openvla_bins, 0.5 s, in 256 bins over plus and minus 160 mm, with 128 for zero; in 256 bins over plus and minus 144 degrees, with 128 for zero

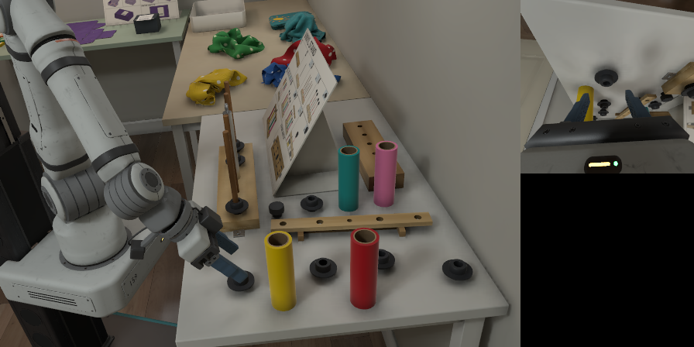R -45 152 826, 65 56 51, -25 -48 84, 66. Camera 623, -9 -85 -53

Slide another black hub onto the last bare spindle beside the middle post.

131 154 144 128 128 128 153
